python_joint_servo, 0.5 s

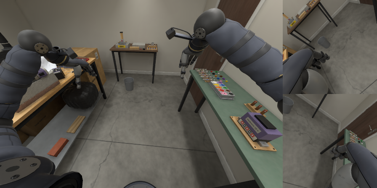R joints 99 20 -68 85 62 -98 58, 609 -54 1245, 0 0 -100, 100 0 0, 96, tips 15 -12 123, 21 106 124, 4 106 125, -13 107 122, -28 104 102. L joints 42 73 -4 115 75 -98 25, 460 413 1199, 0 0 -100, -100 0 0, 96, tips 15 12 123, 21 -106 124, 4 -106 125, -12 -107 122, -28 -104 102. Torso joints 749. Base. Head 16 41. Camera 132 24 1469, 72 21 -66, 27 -96 0
right.servo_j([1.722, 0.352, -1.184, 1.486, 1.089, -1.715, 1.008])
right.gripper.move(0.096)
right.move_thumb(0.015, -0.012, 0.123)
right.move_index(0.021, 0.106, 0.124)
right.move_middle(0.004, 0.106, 0.125)
right.move_ring(-0.013, 0.107, 0.122)
right.move_little(-0.028, 0.104, 0.102)
left.servo_j([0.731, 1.276, -0.064, 2.005, 1.314, -1.715, 0.438])
left.gripper.move(0.096)
left.move_thumb(0.015, 0.012, 0.123)
left.move_index(0.021, -0.106, 0.124)
left.move_middle(0.004, -0.106, 0.125)
left.move_ring(-0.012, -0.107, 0.122)
left.move_little(-0.028, -0.104, 0.102)
torso.move(0.749)
base.move(0.000, 0.000, 0.000)
head.move(0.276, 0.716)

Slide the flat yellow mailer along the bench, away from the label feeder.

right.servo_j([1.721, 0.356, -1.182, 1.492, 1.090, -1.716, 1.009])
left.servo_j([0.731, 1.276, -0.063, 2.008, 1.314, -1.715, 0.440])
base.move(-0.009, 0.001, -0.280)
